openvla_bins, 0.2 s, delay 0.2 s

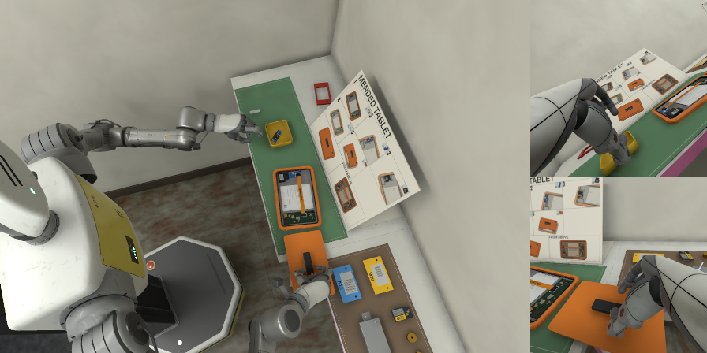R 138 279 1002, -4 -23 97, 99 -15 0, 16, tips 16 28 122, 18 74 123, 7 47 80, -11 43 71. L -35 -131 1151, 71 35 62, -70 24 67, 23, tips 15 -24 122, 17 -78 124, 7 -47 80, -11 -43 71. Base. Camera 1075, -6 -42 -91

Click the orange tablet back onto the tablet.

127 123 137 128 128 127 41 128 128 128 128 128 128 128 128 128 128 128 128 128 128 128 128 128 128 55 128 128 128 128 128 128 128 128 128 128 128 128 128 128 128
